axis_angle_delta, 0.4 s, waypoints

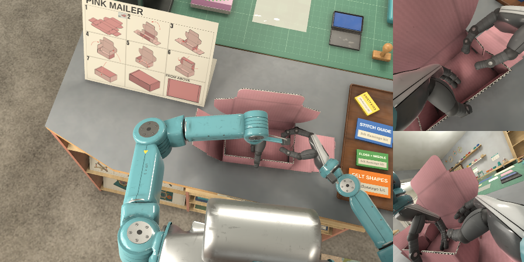R 487 -77 68, -3 97 -23, 99 6 14, 30, tips 18 25 124, 21 70 125, 4 70 125. L 437 -3 35, -49 -15 -86, -86 -9 51, 59, tips 15 -11 124, 21 -85 125, 4 -83 126. Base. Camera -19 97 1283, 37 8 -93, 22 -97 1

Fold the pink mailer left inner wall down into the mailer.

right position: 0.1 0.1 -0.8; rotation: 0.31 0.94 0.15 1.1; gripper: 3.1; thumb: -0.6 -0.2 0.1; middle: -0.2 0.0 -0.1
left position: -0.1 0.1 1.5; rotation: -0.18 0.98 -0.03 1.5; gripper: 7.6; thumb: 0.0 0.1 0.0; index: 0.0 -1.2 -0.1; middle: 0.0 -2.0 0.0
